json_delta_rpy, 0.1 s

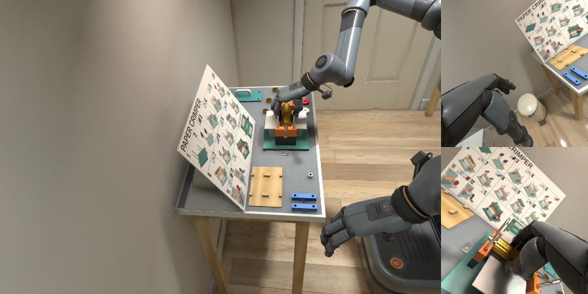R 595 -99 891, 12 -2 -99, 99 -4 12, 28, tips 17 24 124, 25 68 125, 6 68 125, -14 68 121. L 479 427 998, 0 0 -100, -100 -1 0, 96, tips 17 13 122, 29 -106 123, 6 -107 125, -18 -107 121. Base. Camera 641 777 1609, 17 -70 -69, -99 -10 -14

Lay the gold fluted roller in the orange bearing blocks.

{"right": {"grip": 0.32, "thumb": {"thumb_x": 0.1, "thumb_y": -1.2, "thumb_z": 0.0}, "index": {"index_x": 0.1, "index_y": 1.9, "index_z": 0.1}, "middle": {"middle_x": 0.0, "middle_y": 1.0, "middle_z": 0.0}, "ring": {"ring_x": 0.0, "ring_y": 0.9, "ring_z": 0.0}}}
